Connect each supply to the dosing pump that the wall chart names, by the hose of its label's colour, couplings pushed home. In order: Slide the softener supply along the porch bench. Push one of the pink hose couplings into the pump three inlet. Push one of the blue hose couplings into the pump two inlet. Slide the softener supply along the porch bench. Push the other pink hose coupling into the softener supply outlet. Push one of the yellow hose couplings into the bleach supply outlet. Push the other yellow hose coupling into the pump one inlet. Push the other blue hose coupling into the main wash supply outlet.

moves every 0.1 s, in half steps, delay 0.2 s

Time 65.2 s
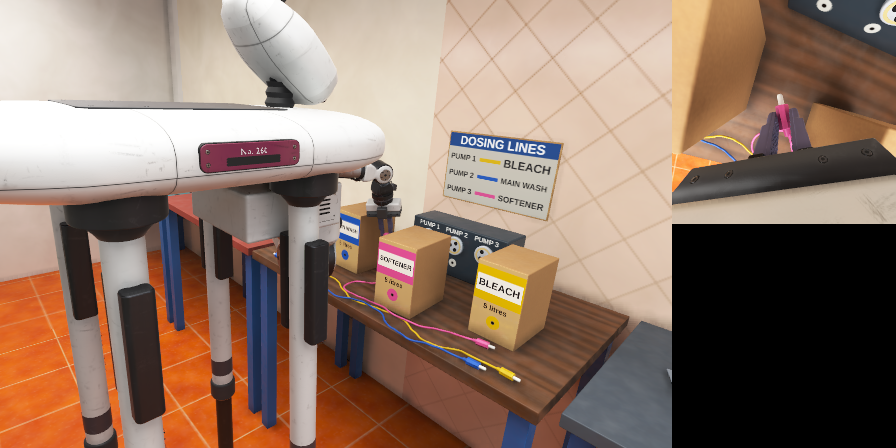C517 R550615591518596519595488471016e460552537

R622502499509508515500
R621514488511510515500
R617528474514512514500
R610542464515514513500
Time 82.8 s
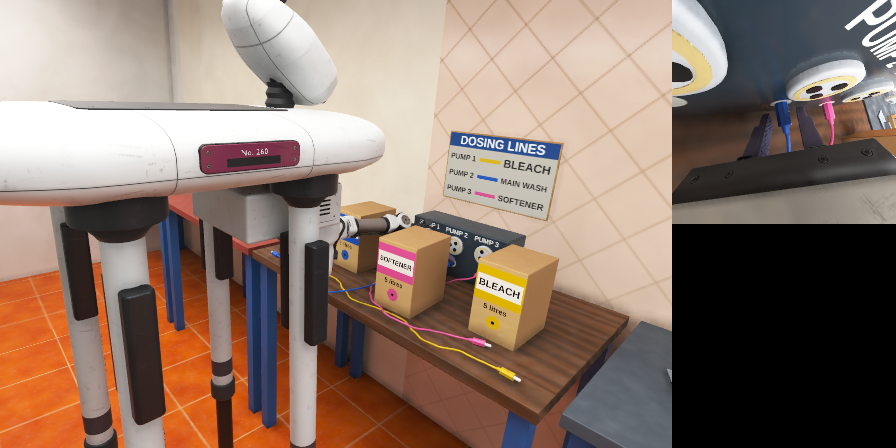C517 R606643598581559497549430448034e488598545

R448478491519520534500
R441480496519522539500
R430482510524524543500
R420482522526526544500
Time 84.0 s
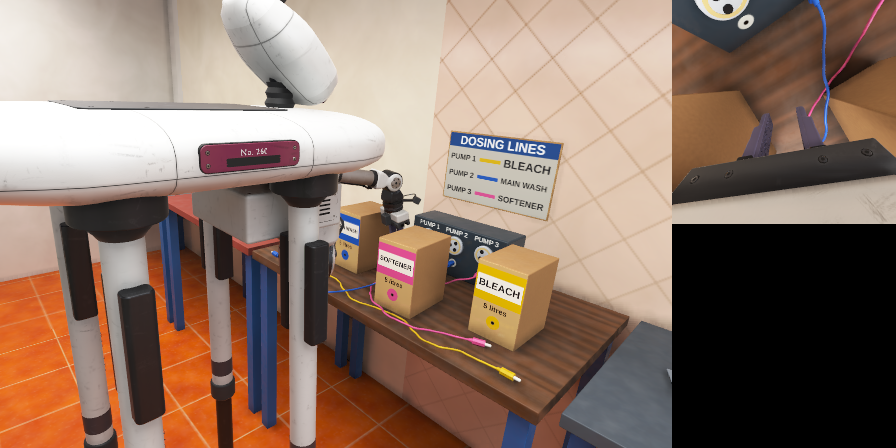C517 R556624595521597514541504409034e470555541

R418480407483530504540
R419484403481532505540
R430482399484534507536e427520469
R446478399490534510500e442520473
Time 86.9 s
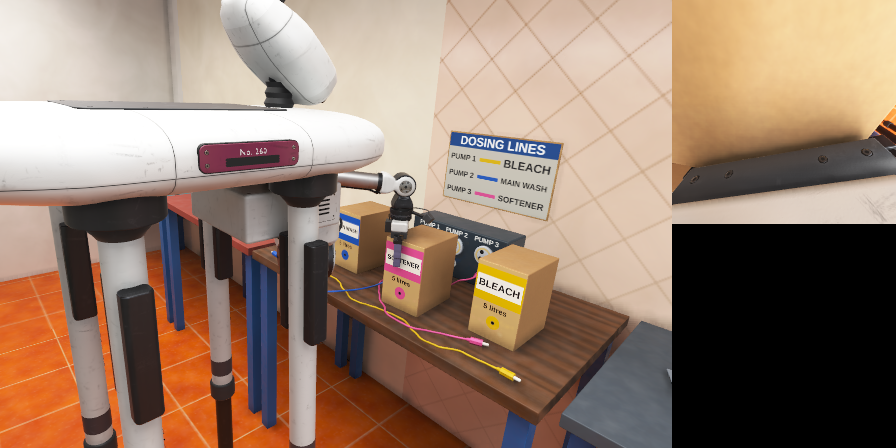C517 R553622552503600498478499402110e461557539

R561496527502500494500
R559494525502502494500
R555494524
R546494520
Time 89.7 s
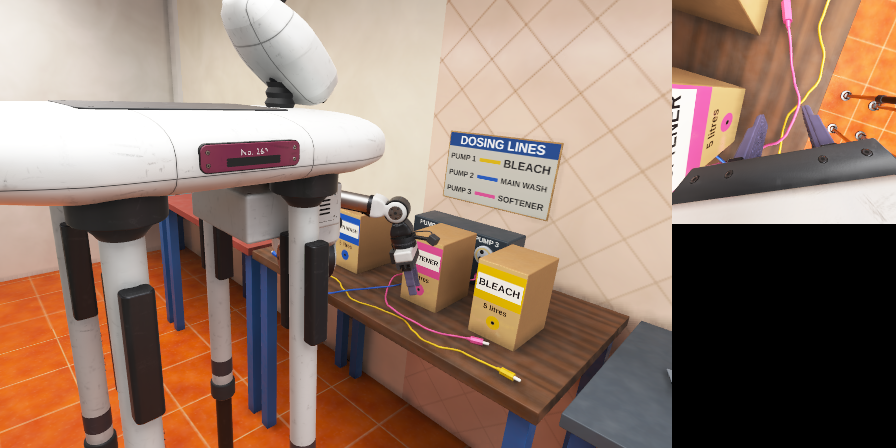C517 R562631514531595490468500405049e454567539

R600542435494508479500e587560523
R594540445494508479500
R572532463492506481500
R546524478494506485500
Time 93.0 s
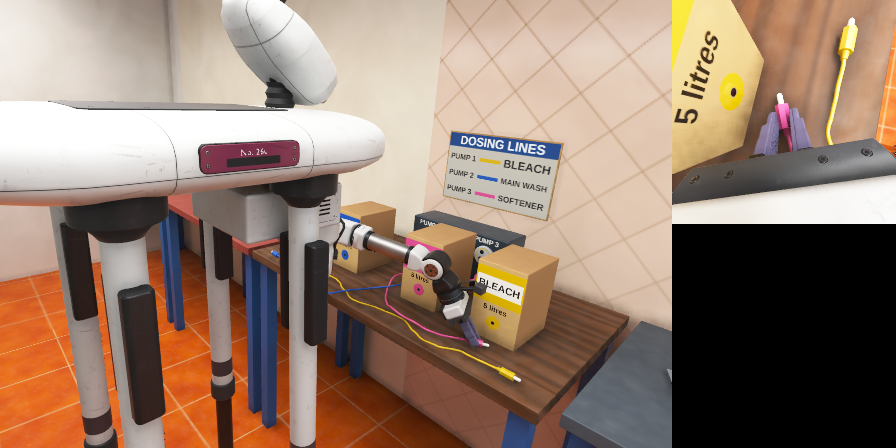C517 R599654491551583477459500409016e489593546

R467448530500468503500
R447444552500454503500
R428446568499446502500
R417458579497446503500
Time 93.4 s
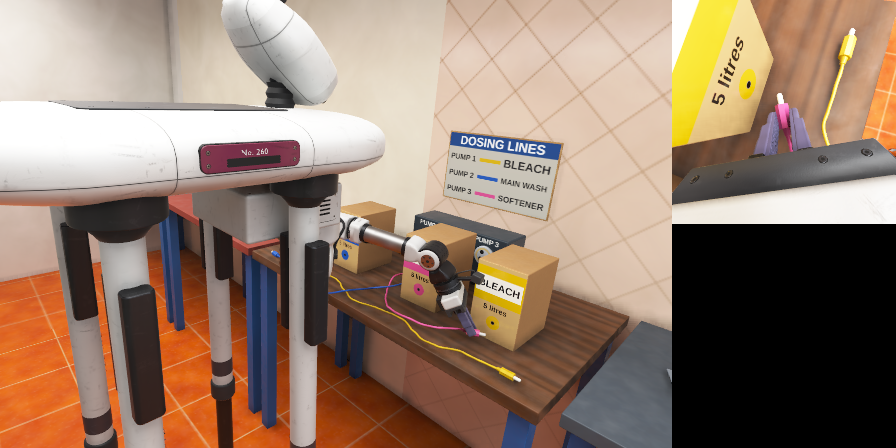C517 R595646494552584483470500405016e485588546

R413472584497448503500
R412484588499450504500
R414496589499448504500
R420514587499444502500
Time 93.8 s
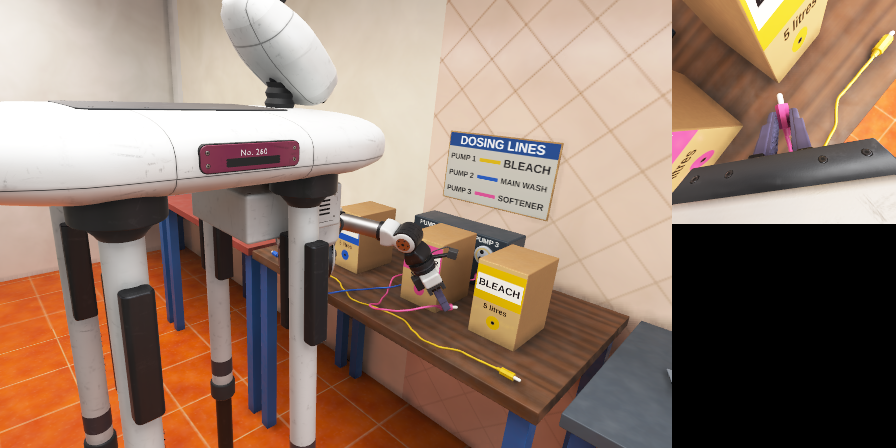C517 R576636512553584505513498401016e458582542

R432530579502444501500
R452532559504446501500
R468526536507452498500
R484516516507466498500
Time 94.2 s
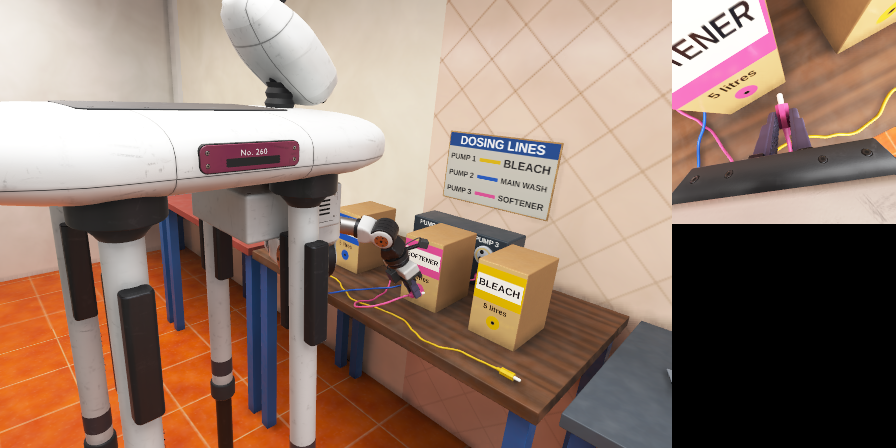C517 R562639528548585522546497411016e446584537

R496508505506478499500
hold
R500502500
hold
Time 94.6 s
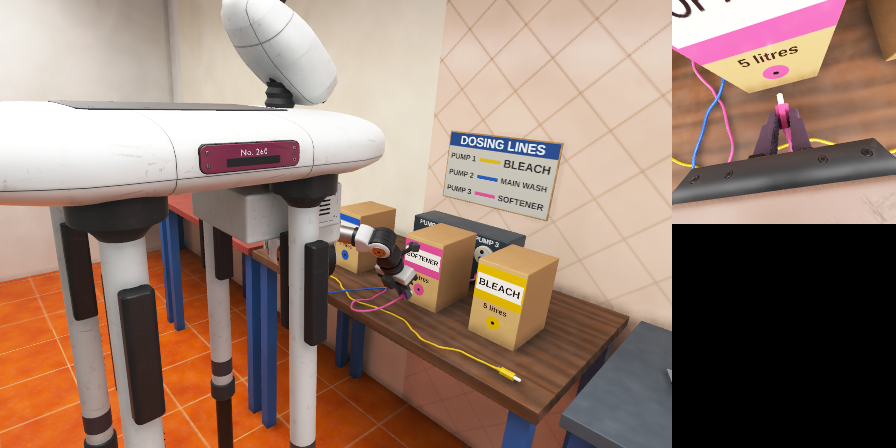C517 R558643533540584537568500427016e447588537

hold
R503498503
R509498505
R515496510499502502500
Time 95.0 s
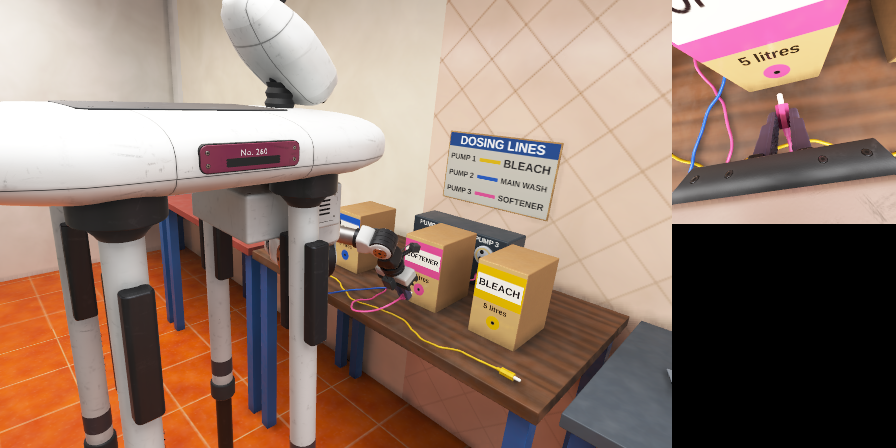C517 R557643533540583538569500427016e448589537

R520496514
R520498517500502500500
R517500517
R517500517
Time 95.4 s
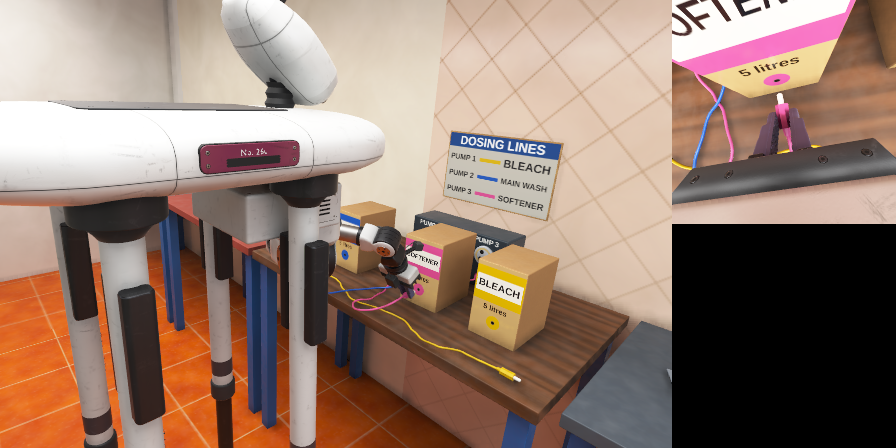C517 R560642535539584537568500427016e451588539

R516498516
R516500516501500498500
R517502514503500497500
R519502518504500495500
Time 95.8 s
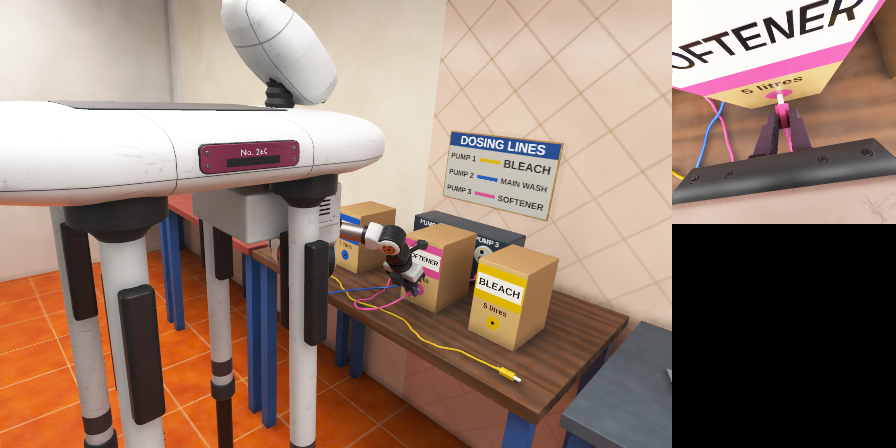C517 R564642538540584537568500426016e454588540

R517504517
R517504517
R515504513503500497500
R506502505501500498500
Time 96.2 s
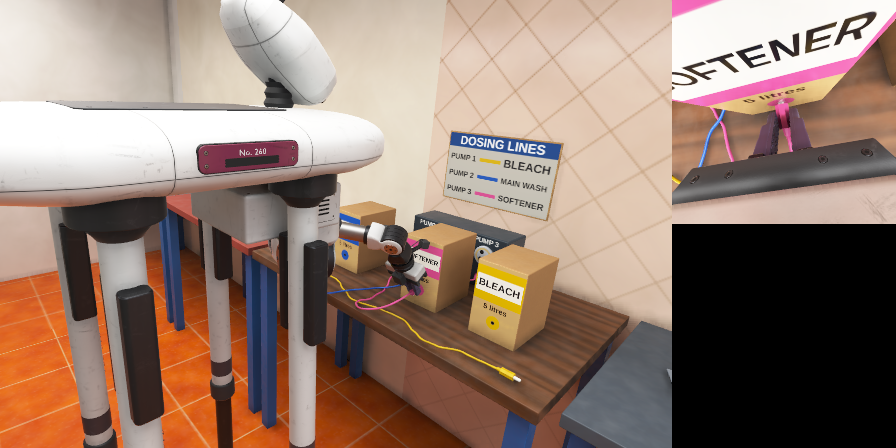C517 R566643540541583538568500426016e455589540

R500500500499500502500
R498498499
hold
hold
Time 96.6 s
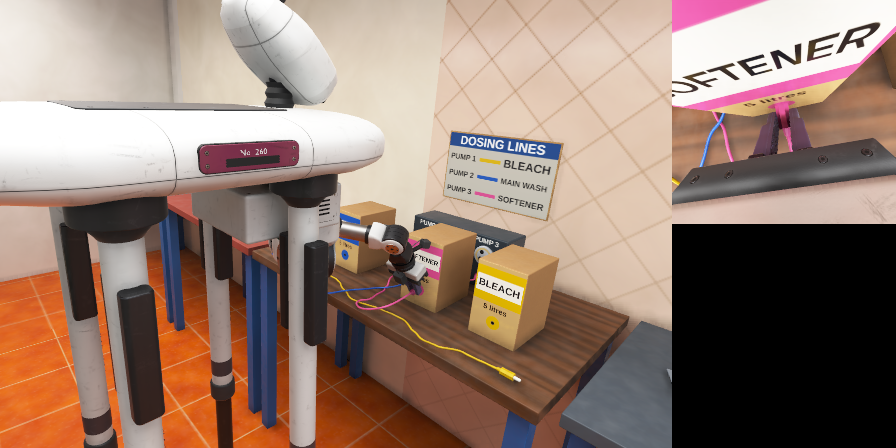C517 R566643540540584537568501426016e455588541

R500500497498500499518
hold
hold
hold
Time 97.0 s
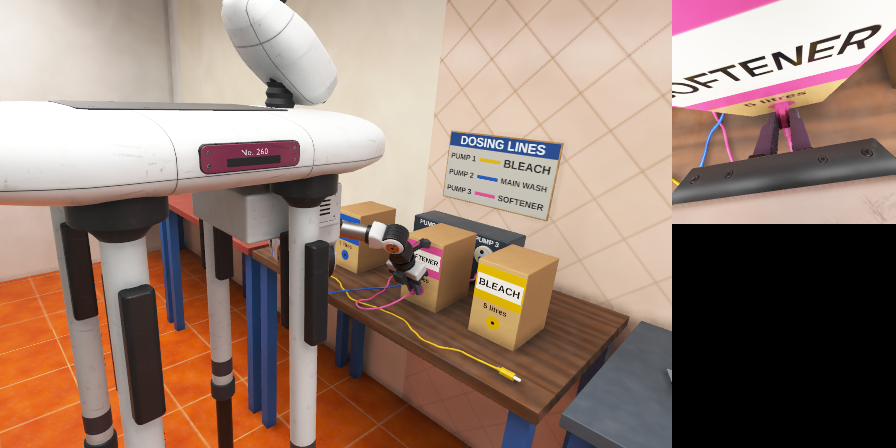C517 R566643540540584537568500427016e455588541

hold
R499500502
R498494499e500490500
R497482497e497482500
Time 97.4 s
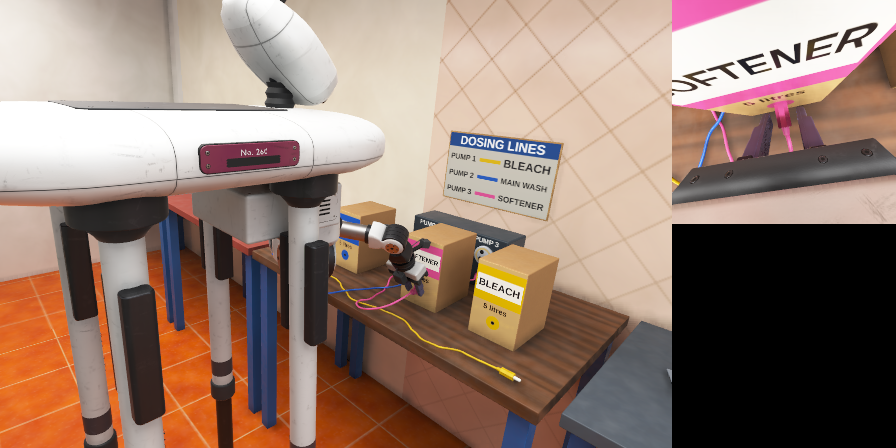C517 R566643540540584537568500426034e455589540

R497470487502508501500
R499464476502522501500
R508464462500536500500
R517472444500546500500
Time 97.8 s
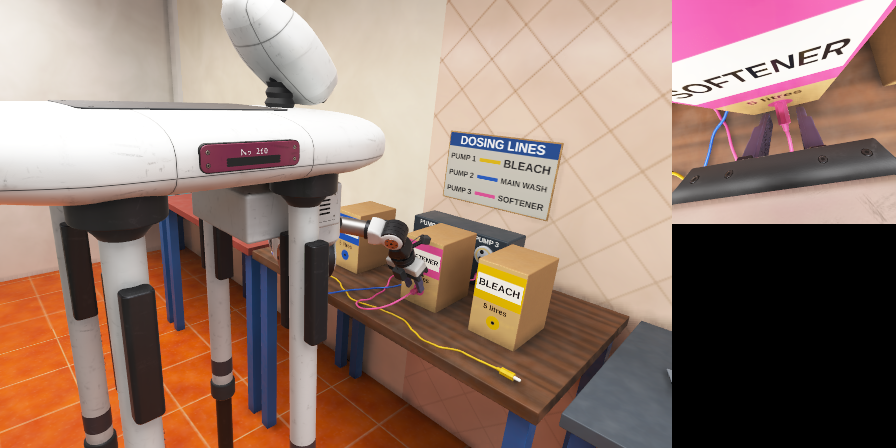C517 R566638538541584536565500424034e454585540

R531482425500550500500
R546494403498554499500
R556504388498556499500
R561512385498554499500
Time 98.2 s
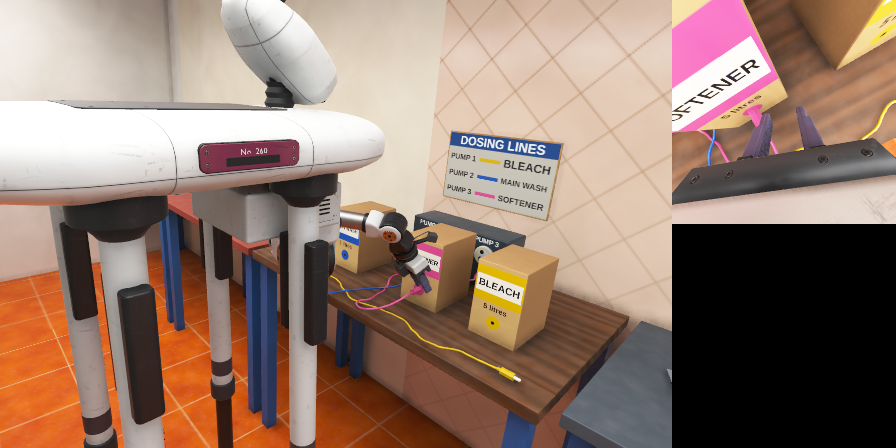C517 R570633525551584520536501407034e453582540

R561514385499552502500
R563508386500552500500
R563506386498552499500e606496512
R561506387498554499500e606498507
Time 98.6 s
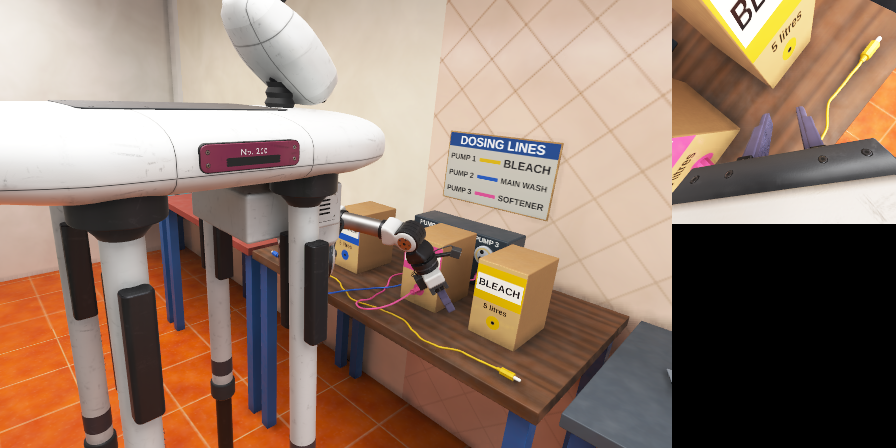C517 R583635500555584499497500400034e469583545

R559514393500556500500
R557526399500560500500
R547534414498558499500
R532534436497554500500
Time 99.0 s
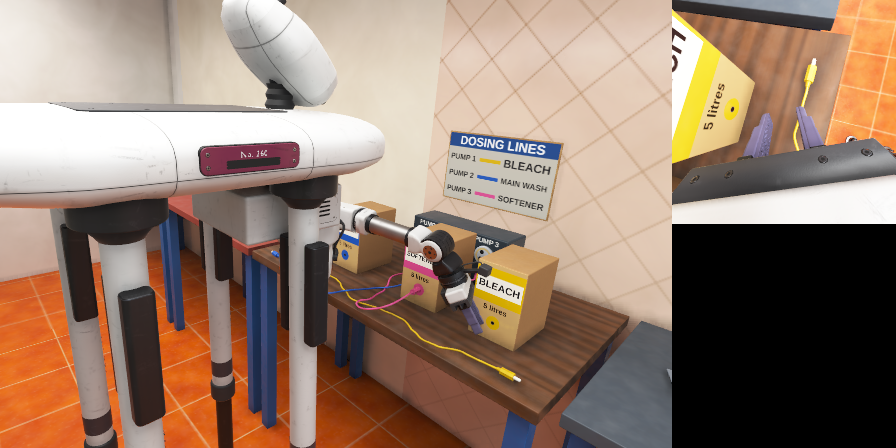C517 R596637477550584477458501409034e492583546

R517526460497544500500
R508516481498530499500
R502508494498516499500
hold
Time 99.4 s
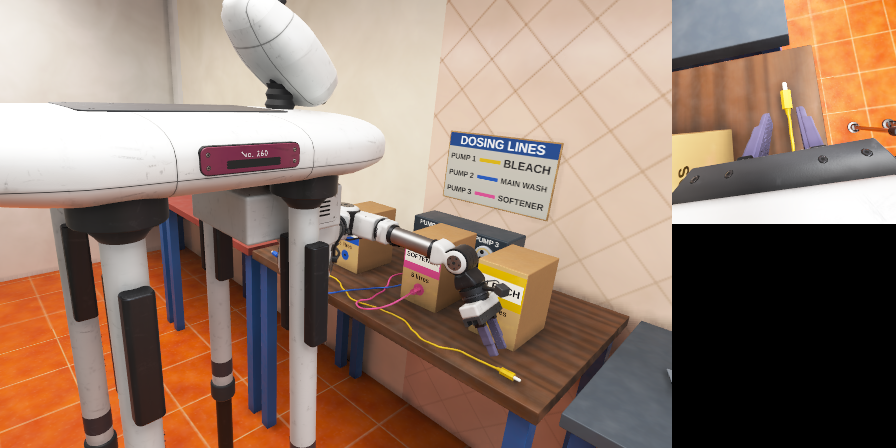C517 R602644465538583459427500432034e508589544

hold
hold
R506508492
R511518483
R515530479502500501500
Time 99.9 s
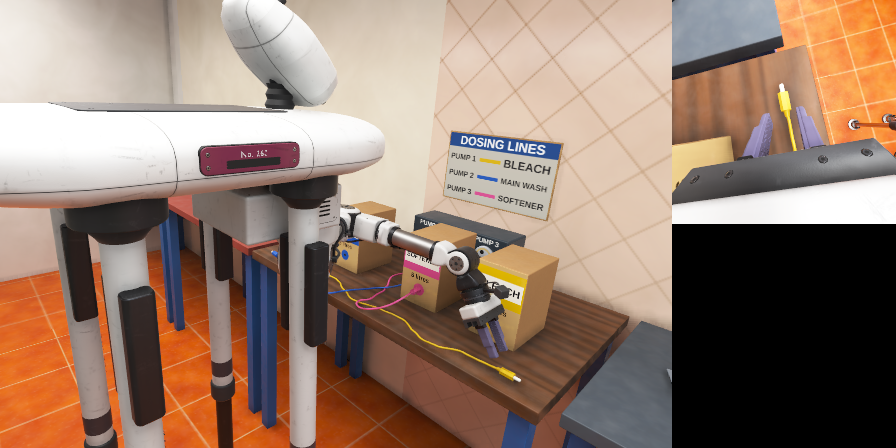C517 R602644464537583458425500434034e508589543

R518536478
R514534483
R510528490
R505516494
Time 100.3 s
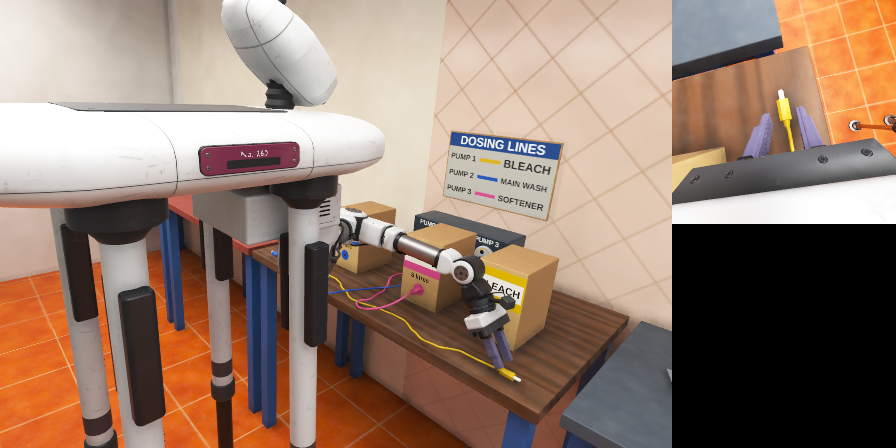C517 R606651460537583458425499434034e515593541

R503508497
hold
hold
R500500500500500500466
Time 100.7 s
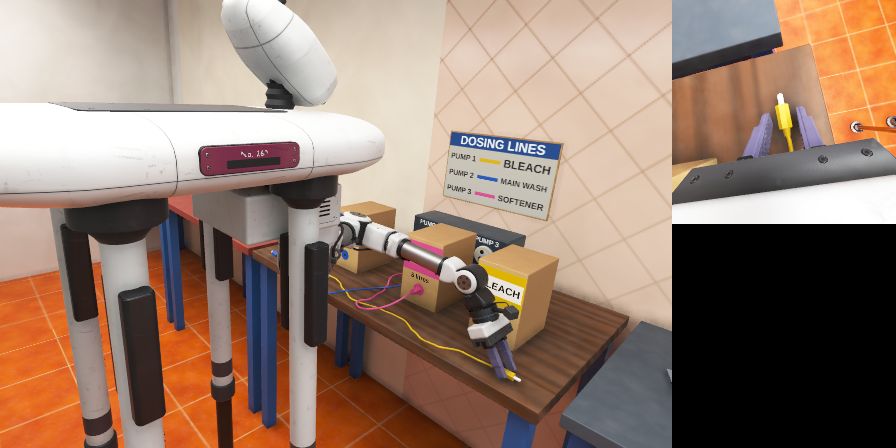C517 R607654459537583458425500434034e516594541

hold
hold
hold
hold
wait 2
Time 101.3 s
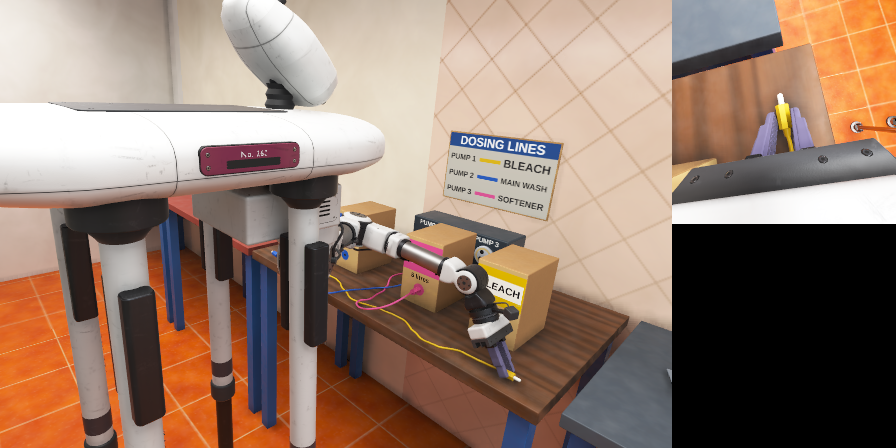C517 R607654459537583458425500434017e516594541

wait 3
R499488502500496500500
R499476504500488500500
R497470510501472498500
R493470518501456498500
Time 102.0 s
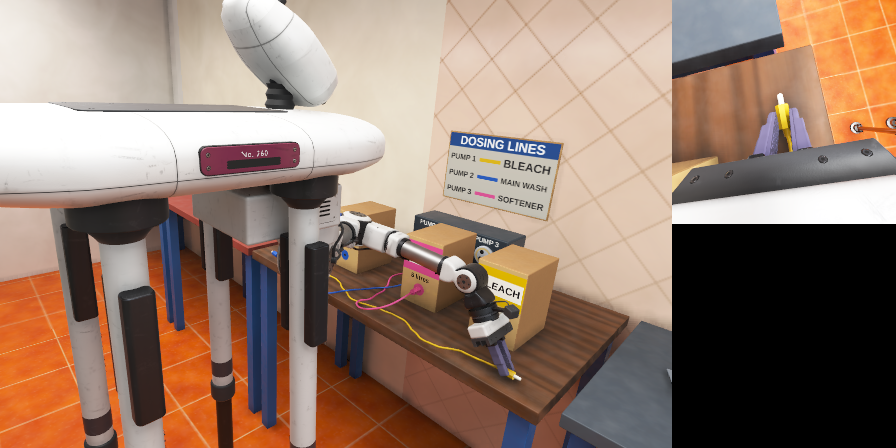C517 R607652459538583459427500432016e516594541

R490470525500444500500
R486472530500440500500e483502504
R484476536501440498500
R481482539501440498500
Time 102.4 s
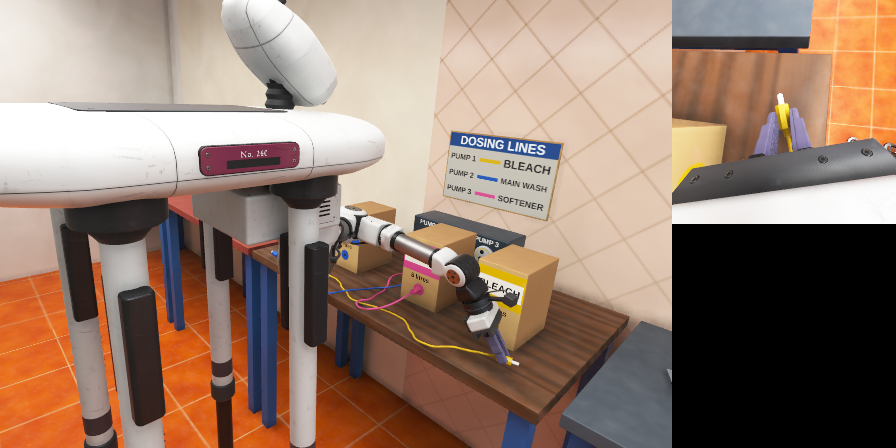C517 R605646463549583474453500412016e513590542

R480486543500440500500
R479490545500440500500
R482494544500440500500
R484496544500440500500
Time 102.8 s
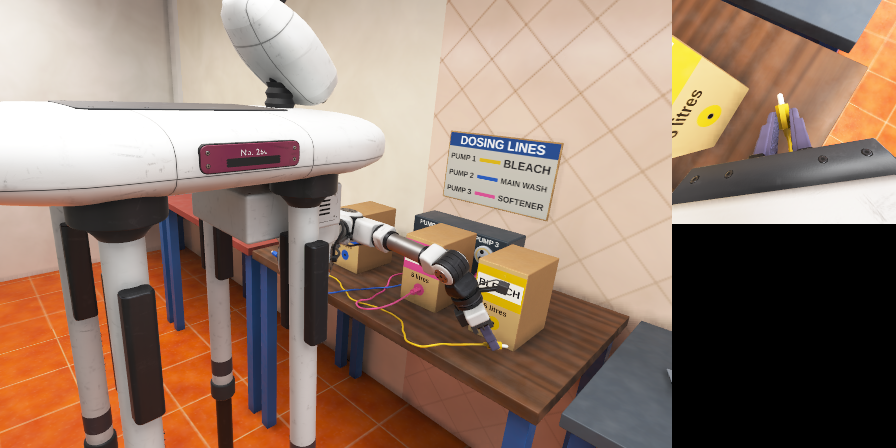C517 R601642472555583497495500400016e510592543

R490500544502440501500
R493502541502440501500
R498504534500444500500
R501506530500450500500
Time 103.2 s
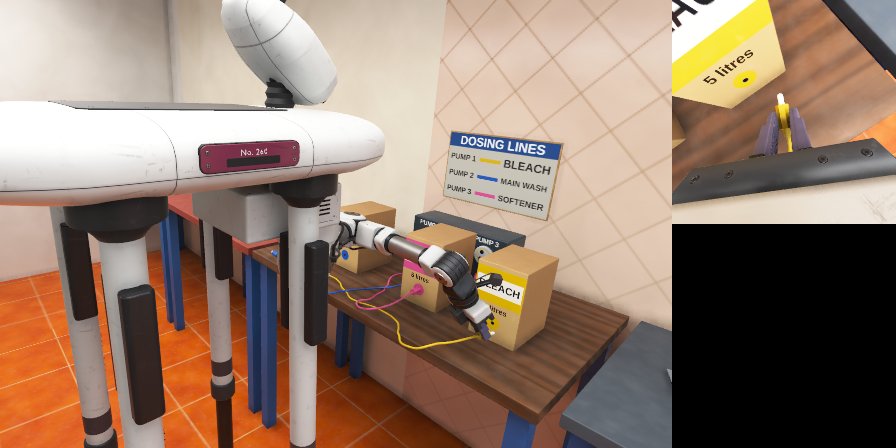C517 R598642481551583521538500408016e513594542

R505506519500464500500
R504504511500478500500
R502502504
hold
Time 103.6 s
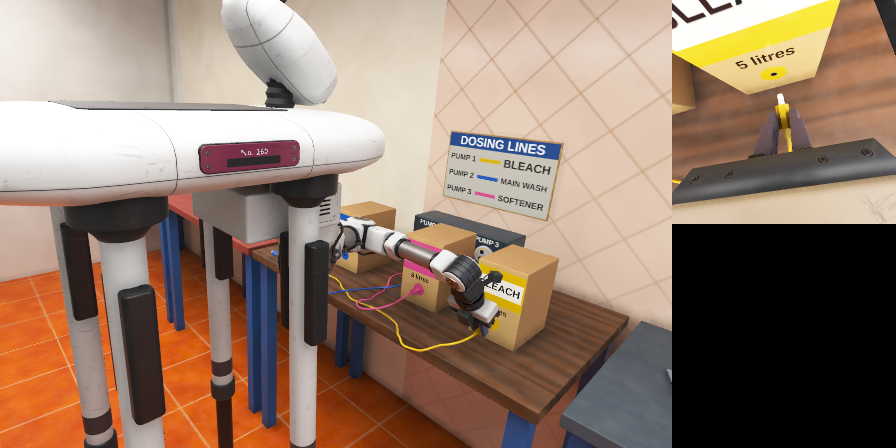C517 R598643487542584535565500424016e520597539

hold
R503500503
R508500506
R514500511499498502500
R517498514
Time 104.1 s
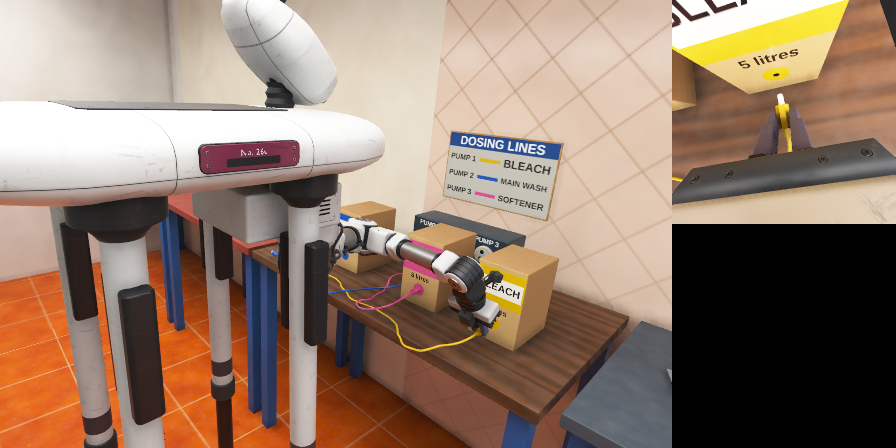C517 R599643487541584536567500426016e521597538

R519498515
R517500514
R517500514
R517500514
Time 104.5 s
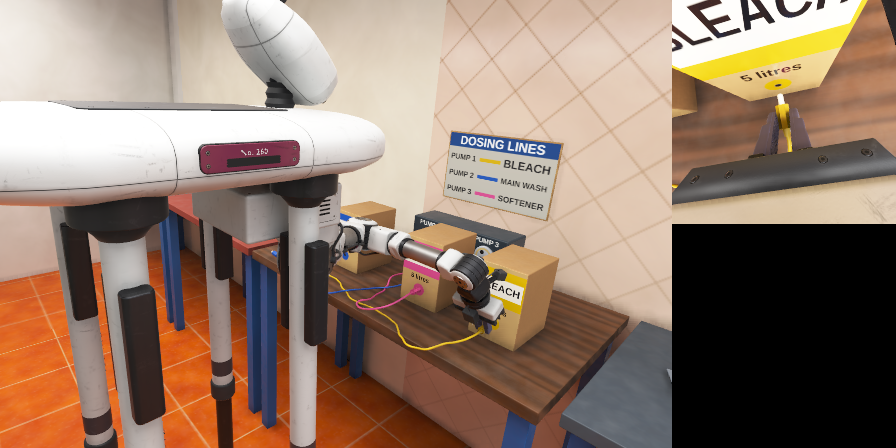C517 R602643490540584536567500426016e521597538

R516500516
R517502517503500497500
R522504518504500495500
R519504515
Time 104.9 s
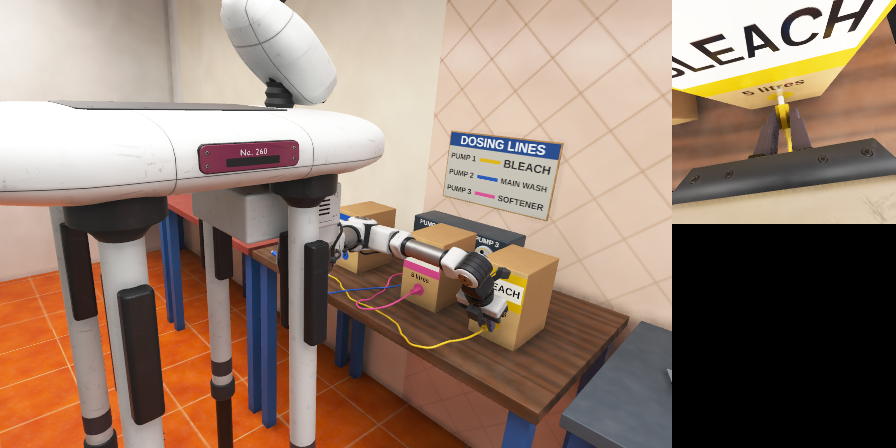C517 R605643493540584536567500426016e521596538

R519504515503500497500
hold
R505502504501500498500
R498500499497500500500
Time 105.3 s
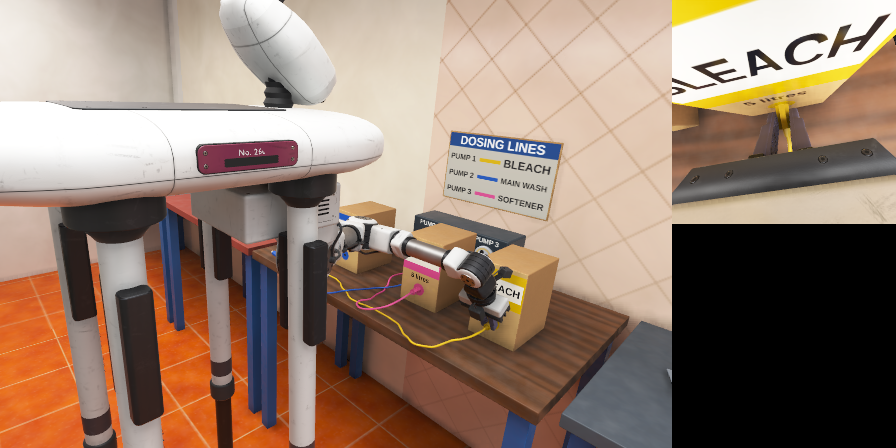C517 R607643494540583537567500426016e521596538

R497500497
hold
hold
R498500499500500503518
